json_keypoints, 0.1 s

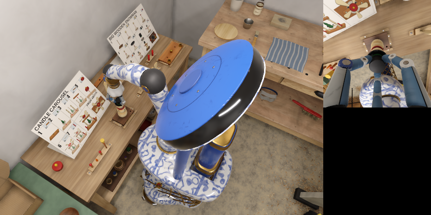R 423 -43 189, 0 0 -100, -74 -67 0, 28, tips 0 -22 145, 20 10 146, -19 12 146. Base. Camera -130 453 1281, 25 -45 -86, -87 -48 0
{"arm": {"points": [422.3, -43.6, 309.1, 440.7, -27.1, 189.2, 404.8, -59.5, 189.0], "thumb": [0.0, -21.9, 145.4], "index": [19.8, 10.0, 145.7], "middle": [-19.0, 12.1, 145.6]}, "base": [0.0, 0.0, 0.000]}

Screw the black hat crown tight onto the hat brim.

{"arm": {"points": [422.7, -44.4, 309.9, 436.0, -32.8, 190.0, 410.6, -55.3, 189.8], "thumb": [0.0, -11.9, 141.4], "index": [4.3, 5.5, 138.7], "middle": [-6.1, 2.0, 138.6]}}
